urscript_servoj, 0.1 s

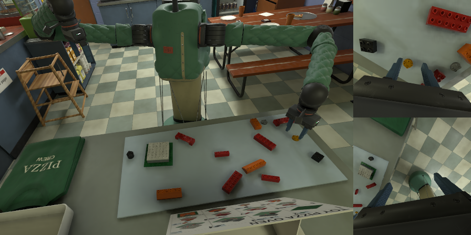R joints 115 64 -84 120 -65 108 -88, 576 -321 386, 0 0 -100, -52 -85 0, 110. L joints 109 87 -113 109 90 -85 -24, 615 633 57, 0 -1 -100, -71 -70 1, 50. Torso joints 574. Base. Camera 1290 279 715, -72 -20 -66, -20 98 -8
servoj([2.0123, 1.1256, -1.4602, 2.0997, -1.1366, 1.8937, -1.5337]) # right
rq_move(0) # right
servoj([1.8972, 1.5223, -1.9728, 1.9003, 1.5645, -1.4862, -0.4141]) # left
rq_move(138) # left
set_torso([0.574])
set_base([0.000, 0.000, 0.0000])

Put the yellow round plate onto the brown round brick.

servoj([2.0117, 1.1260, -1.4606, 2.0991, -1.1373, 1.8937, -1.5348]) # right
servoj([1.8869, 1.5398, -1.9654, 1.8807, 1.5550, -1.4875, -0.4486]) # left
set_base([0.000, 0.000, 0.0004])
